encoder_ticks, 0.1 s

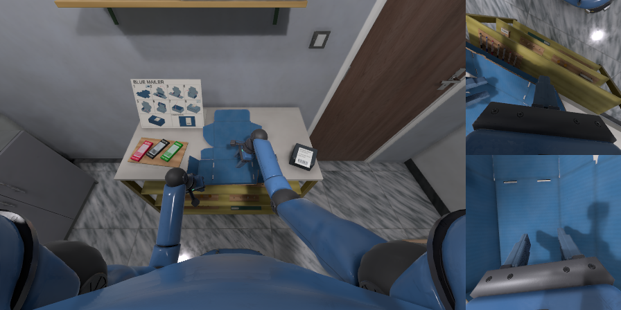R joints -11 30 62 24 -87 91, 606 -26 852, 1 42 -91, 99 14 8, 56. L joints -3 -7 118 13 -96 19, 432 150 877, 23 -24 -94, -20 94 -28, 0. Torso joints 713. Base. Head 0 55. Camera 102 0 1628, 57 0 -82, 0 -100 0
1928,2388,2756,2321,1061,3085,56,2019,1964,3386,2196,958,2262,0,713,0,0,2048,2048,2674

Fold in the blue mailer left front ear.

1916,2401,2704,2328,1092,3153,56,2027,1948,3355,2176,1036,2158,0,713,0,0,2048,2049,2674
